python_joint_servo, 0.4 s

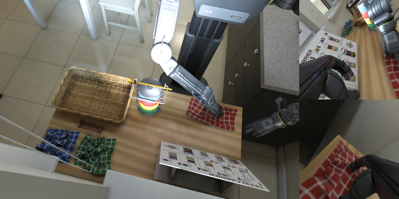R joints 40 6 -96 68 53 -29 -13, 355 123 31, 0 0 -100, 14 99 0, 73, tips 13 -3 105, 19 83 106, 6 83 105, -8 34 55, -18 33 49. L joints 100 52 -147 95 -21 15 95, 478 260 203, 0 0 -100, -47 88 0, 30, tips 13 -18 104, 20 -60 105, 5 -60 105, -8 -34 55, -18 -33 50. Torso joints 859. Base. Camera 842 -171 1069, -42 -5 -91, -22 97 4
right.servo_j([0.700, 0.112, -1.672, 1.187, 0.923, -0.499, -0.233])
right.gripper.move(0.073)
right.move_thumb(0.013, -0.003, 0.105)
right.move_index(0.019, 0.083, 0.106)
right.move_middle(0.006, 0.083, 0.105)
right.move_ring(-0.008, 0.034, 0.055)
right.move_little(-0.018, 0.033, 0.049)
left.servo_j([1.751, 0.915, -2.568, 1.662, -0.363, 0.266, 1.662])
left.gripper.move(0.030)
left.move_thumb(0.013, -0.018, 0.104)
left.move_index(0.020, -0.060, 0.105)
left.move_middle(0.005, -0.060, 0.105)
left.move_ring(-0.008, -0.034, 0.055)
left.move_little(-0.018, -0.033, 0.050)
torso.move(0.859)
base.move(0.000, 0.000, 0.000)

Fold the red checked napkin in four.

right.servo_j([0.681, 0.142, -1.640, 1.250, 0.838, -0.531, -0.143])
right.gripper.move(0.069)
right.move_thumb(0.013, 0.001, 0.105)
right.move_index(0.019, 0.081, 0.106)
right.move_middle(0.006, 0.080, 0.105)
left.servo_j([1.735, 0.926, -2.571, 1.685, -0.363, 0.227, 1.659])
left.move_middle(0.005, -0.061, 0.105)
left.move_little(-0.018, -0.033, 0.051)
